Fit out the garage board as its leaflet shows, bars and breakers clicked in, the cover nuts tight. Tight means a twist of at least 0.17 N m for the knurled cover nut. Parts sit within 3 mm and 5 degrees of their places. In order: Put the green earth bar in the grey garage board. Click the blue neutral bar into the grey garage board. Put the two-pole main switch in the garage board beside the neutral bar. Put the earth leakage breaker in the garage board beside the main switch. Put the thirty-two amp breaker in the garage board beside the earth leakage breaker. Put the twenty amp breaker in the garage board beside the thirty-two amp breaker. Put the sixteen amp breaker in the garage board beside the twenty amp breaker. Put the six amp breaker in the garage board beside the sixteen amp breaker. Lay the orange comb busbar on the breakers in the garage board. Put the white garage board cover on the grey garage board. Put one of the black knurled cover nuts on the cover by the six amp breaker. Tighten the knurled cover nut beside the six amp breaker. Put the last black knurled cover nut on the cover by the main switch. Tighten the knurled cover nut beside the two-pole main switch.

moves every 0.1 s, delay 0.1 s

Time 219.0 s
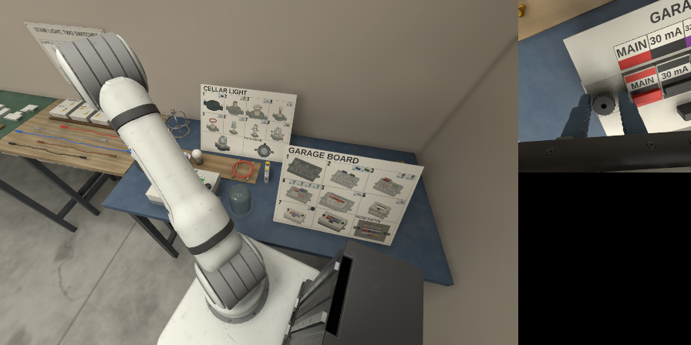C552 R402672380500600500596500473032e441544334 E436551

R500500500499441500500
R500500500500441500500
R500499500500441500500
R500499500500441500500
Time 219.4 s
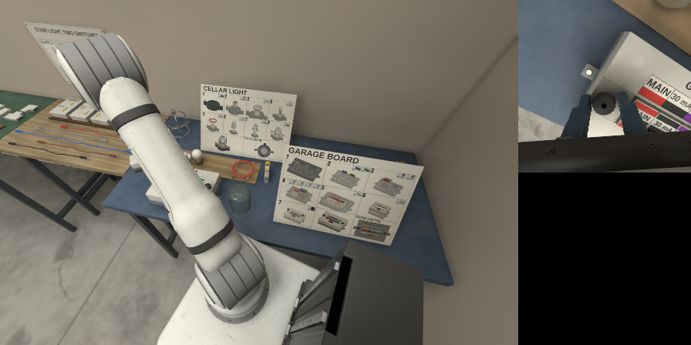C552 R401672380501600499581500558032e441544334 E436551

R500500500500441500500
R500500500500441500500
R500500499500441500500
R500500500500441500500
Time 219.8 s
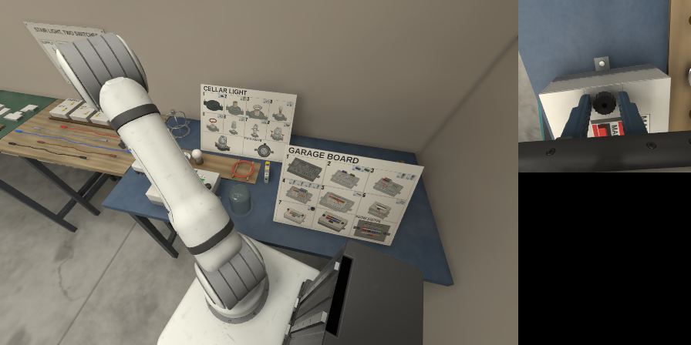C552 R401673380501600500506500600032e440544334 E436551

R501500500500441500500
R501500500500441500500
R500499500500441500500
R500499500500441500500
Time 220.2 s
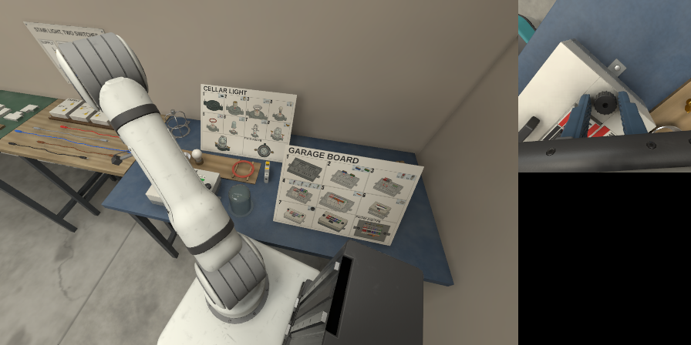C552 R402672380501600500426501567032e440544334 E436551

R500500500500441500500
R500500500499441500500
R500500500499441500500
R500500500500445501487
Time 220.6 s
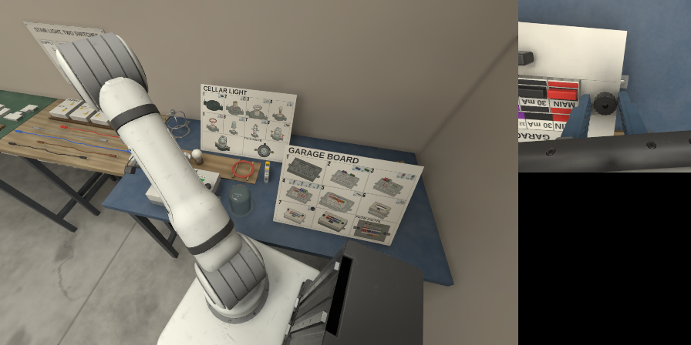C552 R402672380501600499400501495032e440544334 E436551

R500500500500466501500
R500499500500488500500
hold
hold
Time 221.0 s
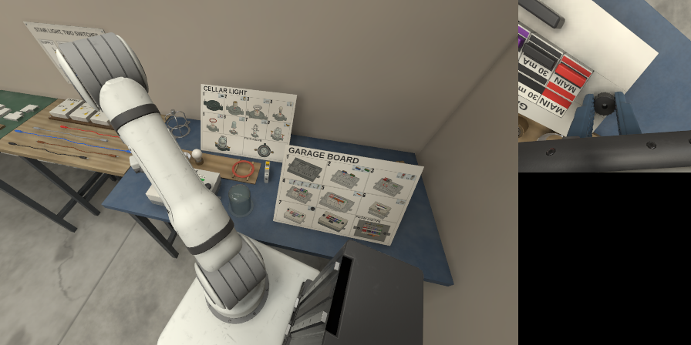C552 R402673380501600500411500455024e441544334 E436551

R501500500500500500495
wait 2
R501500500500525500500
R501500500500550500500
R501500500500559500500
R501500500500560500500
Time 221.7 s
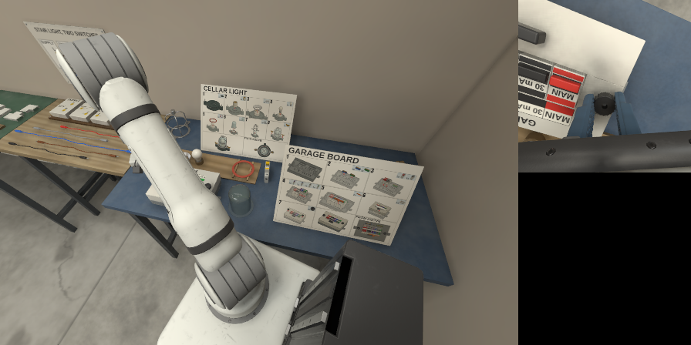C552 R401673380500600500401500489024e441544334 E436551

R501500500500560500500
R501500500500560500500
R501500500500560499500
R501500500500559499500
